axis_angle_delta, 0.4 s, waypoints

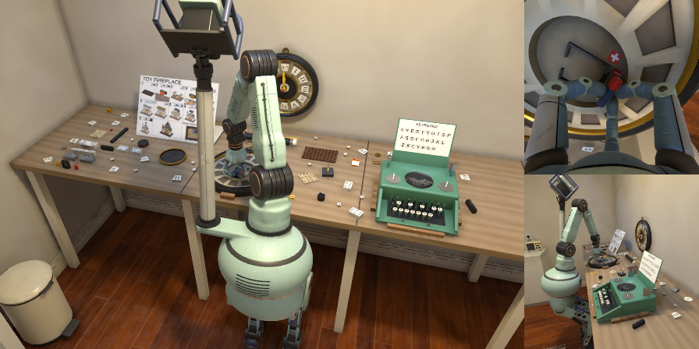R 235 225 807, 1 1 -100, -100 -2 -1, 13, tips 0 -18 132, 10 8 130, -11 8 130. Base. Camera -1066 -276 1858, 77 23 -60, 27 -96 -2

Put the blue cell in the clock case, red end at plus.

position: 0.2 0.1 -0.8; rotation: 0.31 -0.94 0.15 0.1; gripper: 1.1; thumb: 0.0 0.1 0.0; index: 0.0 -0.1 0.0; middle: 0.0 -0.1 0.0
base: 0.0 0.0 0.0
